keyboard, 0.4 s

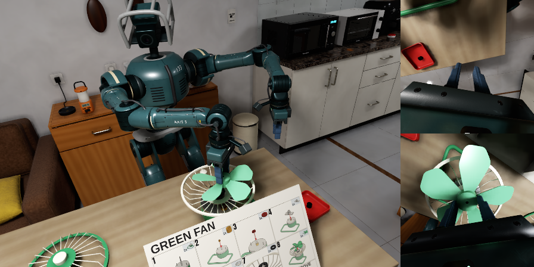R 25 549 640, 0 100 0, -44 0 -90, 45. L 257 563 885, 0 100 0, 6 0 100, 28. Base. Camera 759, -4 52 85, 100 9 0

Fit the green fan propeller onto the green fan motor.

R> a15 f5 w18 x10
